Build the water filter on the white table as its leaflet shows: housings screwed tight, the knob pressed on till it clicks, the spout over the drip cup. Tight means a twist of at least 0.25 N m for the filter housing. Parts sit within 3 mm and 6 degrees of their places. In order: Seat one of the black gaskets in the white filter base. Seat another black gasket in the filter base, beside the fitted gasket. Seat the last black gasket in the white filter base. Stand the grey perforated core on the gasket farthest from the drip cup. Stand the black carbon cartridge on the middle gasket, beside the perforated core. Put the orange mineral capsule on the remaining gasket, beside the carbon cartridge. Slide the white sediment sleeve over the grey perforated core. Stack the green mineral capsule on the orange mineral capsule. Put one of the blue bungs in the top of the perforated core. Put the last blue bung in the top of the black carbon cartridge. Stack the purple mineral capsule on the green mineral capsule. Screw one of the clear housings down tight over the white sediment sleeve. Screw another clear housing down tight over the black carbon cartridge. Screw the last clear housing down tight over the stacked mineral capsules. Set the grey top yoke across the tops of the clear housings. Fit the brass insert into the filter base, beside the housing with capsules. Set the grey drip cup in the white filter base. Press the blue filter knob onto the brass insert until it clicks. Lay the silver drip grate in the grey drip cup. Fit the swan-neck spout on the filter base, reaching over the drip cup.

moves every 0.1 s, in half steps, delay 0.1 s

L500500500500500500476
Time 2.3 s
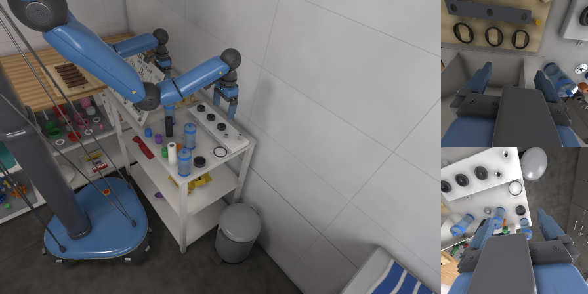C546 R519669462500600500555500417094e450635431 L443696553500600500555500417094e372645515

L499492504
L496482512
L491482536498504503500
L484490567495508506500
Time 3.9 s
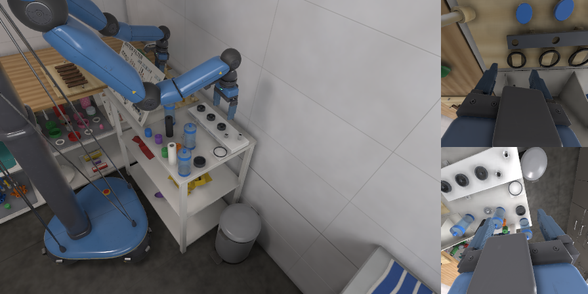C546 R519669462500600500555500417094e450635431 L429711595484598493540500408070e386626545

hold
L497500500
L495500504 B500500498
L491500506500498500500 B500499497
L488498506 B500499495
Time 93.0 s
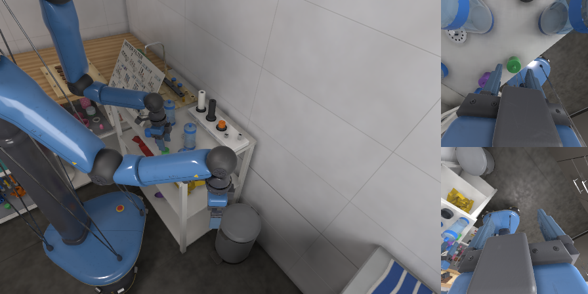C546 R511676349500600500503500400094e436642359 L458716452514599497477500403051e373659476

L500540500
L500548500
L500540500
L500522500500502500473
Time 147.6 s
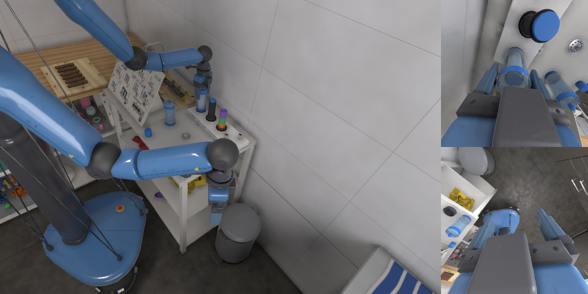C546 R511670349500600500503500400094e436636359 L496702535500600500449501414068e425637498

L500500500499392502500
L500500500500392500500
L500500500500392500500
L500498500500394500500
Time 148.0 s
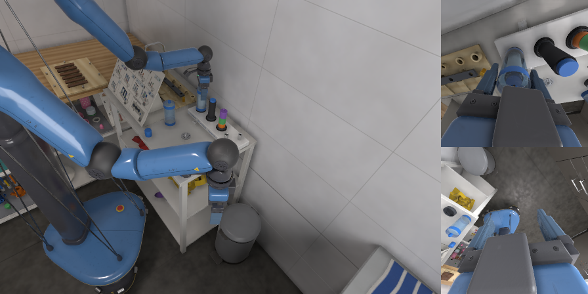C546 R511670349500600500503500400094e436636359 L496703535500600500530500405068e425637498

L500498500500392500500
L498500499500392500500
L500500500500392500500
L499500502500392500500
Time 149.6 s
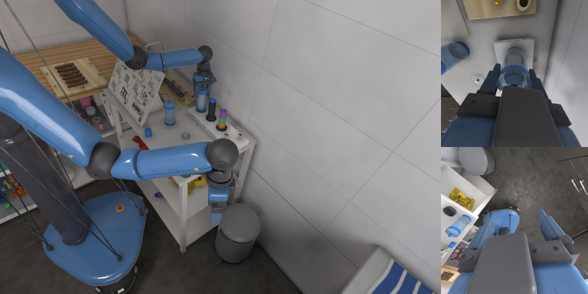C546 R511670349500600500503500400094e436636359 L496703535500600500595500531058e425637498

L500500500500614500500
L500500500500614500500
L500500500500614500500
L500500500500614500500
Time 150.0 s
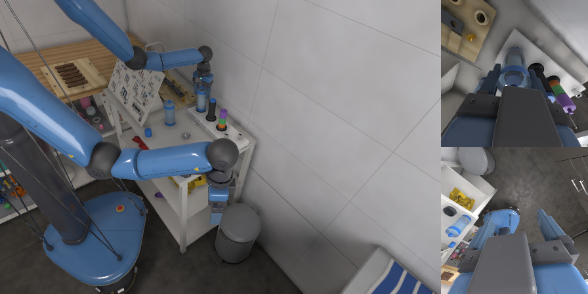C546 R511670349500600500503500400094e436636359 L496703535500600500584500446058e425637498

L500500500500614500500
L501500498500614500500
L501500498500614500500
L500500500500614500500
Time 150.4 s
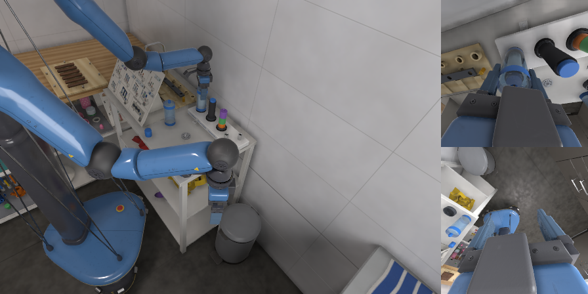C546 R511670349500600500503500400094e436636359 L496703535500600500512500401058e425637498

L500500500500614500500
L498500499500614500500
L498500499500614500500
L498500499500614500500
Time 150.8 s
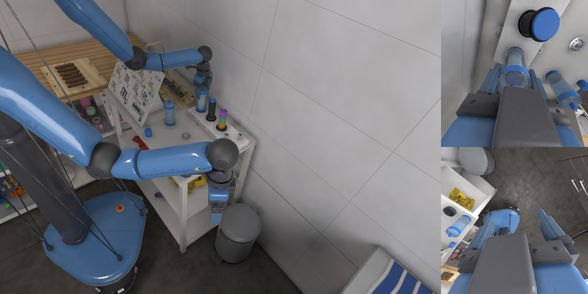C546 R511670349500600500503500400094e436636359 L496703535500600500431500428058e425637498

L498500499500614500500
L498500499500614500500
L498500499500610500500
L498500499500586500500
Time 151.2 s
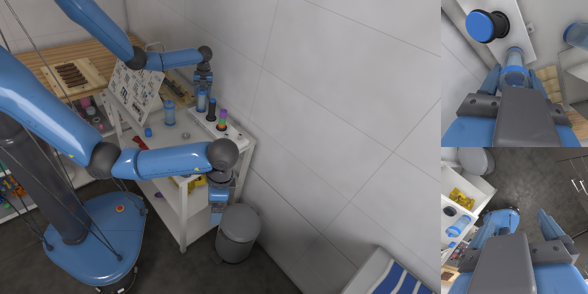C546 R511670349500600500503500400094e436636359 L496703535500600500400500507058e425637498

L498500499500556500500
L498500499500528500500
L497500500500512500500
hold
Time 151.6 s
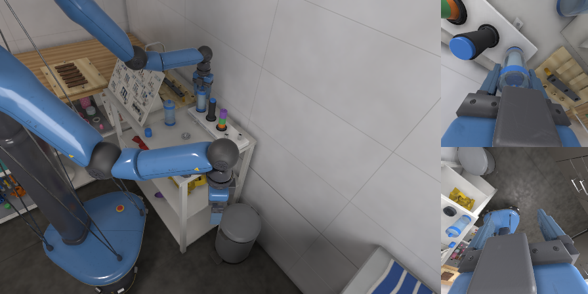C546 R511670349500600500503500400094e436636359 L496703535500600500408500540058e425637498

hold
L500500500500500500500
hold
hold
hold
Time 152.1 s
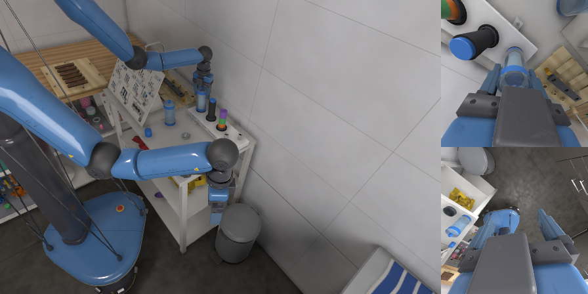C546 R511670349500600500503500400094e436636359 L496703535500600500408500540058e425637498

L500500500500500500510
L500500500500500500509
hold
hold
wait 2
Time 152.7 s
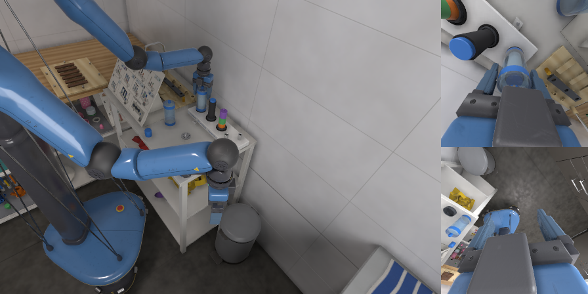C546 R511670349500600500503500400094e436636359 L496703535500600500408500540067e425637498

L497492500500502500500
L497480500500506500500
L497464500
L497448500
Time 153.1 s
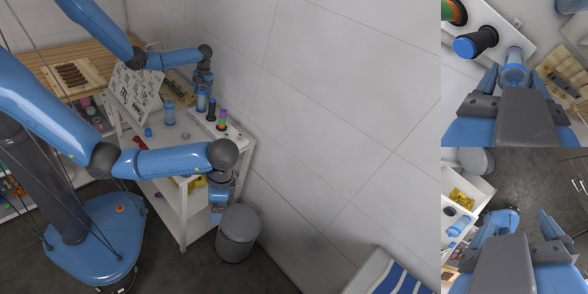C546 R511670349500600500503500400094e436636359 L496700535500600500410500543067e425637498

L500440500
L501440498
L499452489500498500505
L495470465500490500500
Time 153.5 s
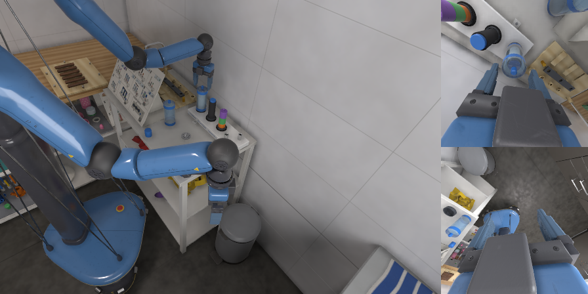C546 R511670349500600500503500400094e436636359 L496687535500600500409500542067e425637498

L492484440499482502500
L490494417499472502500
L486500402500460500500
L485502398500454500500
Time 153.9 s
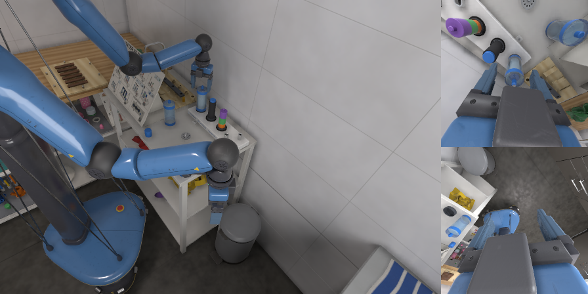C546 R511670349500600500503500400094e436636359 L494684520500600500403500526072e422641492

L486504402500450500500
L488506403499446502500
L488506406497444500500
L489506409498444499500
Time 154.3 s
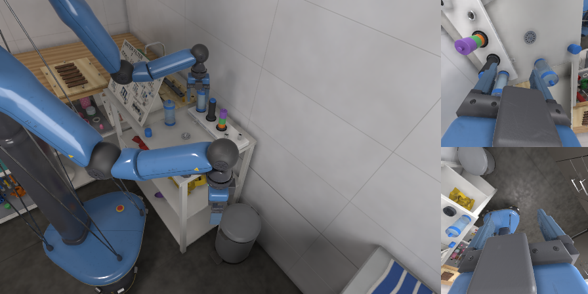C546 R511670349500600500503500400094e436636359 L491685497500600500401500486072e415645482

L487506408500442500500
L487506405499442502500
L488504406497444500500
L488504406497444500500
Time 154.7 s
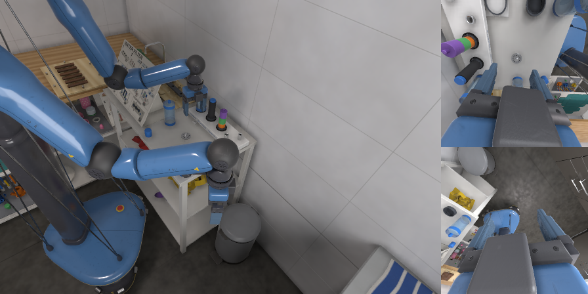C546 R511670349500600500503500400094e436636359 L488687476500600500417500445072e411647475

L488506403500446500500
L486506402500448500500
L486506399497452500500
L487506398497460500500
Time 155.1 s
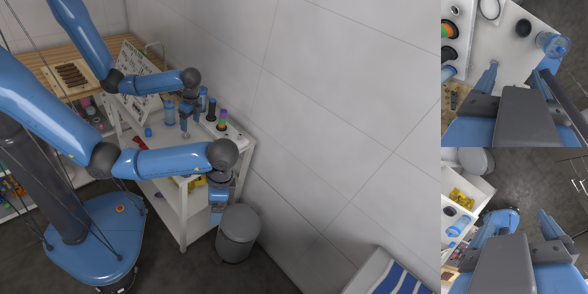C546 R511670349500600500503500400094e436636359 L485688454500600501446501416072e409648469

L488508400500470500500
L490510413500482500500
L493512433497492500500
L495514458
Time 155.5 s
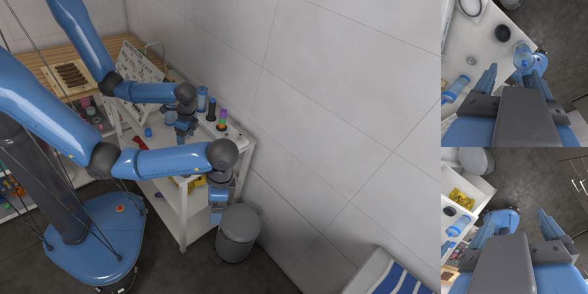C546 R511670349500600500503500400094e436636359 L483690434500600501463501407072e410647463

L496512479
L498506493500500500500
hold
hold
